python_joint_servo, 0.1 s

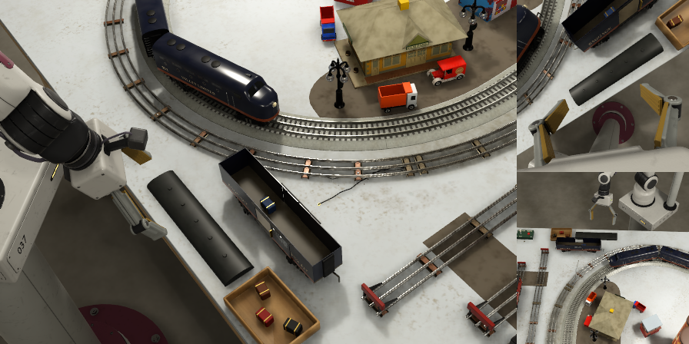R joints 13 5 137 39 31 112, 404 4 90, 29 26 -92, 40 -91 -13, 136. Camera 795 -628 983, -19 60 -77, 98 17 -11
arm.servo_j([0.224, 0.088, 2.386, 0.684, 0.533, 1.959])
arm.gripper.move(0.136)

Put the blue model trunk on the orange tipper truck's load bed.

arm.servo_j([0.212, 0.076, 2.342, 0.655, 0.560, 1.667])
arm.gripper.move(0.096)
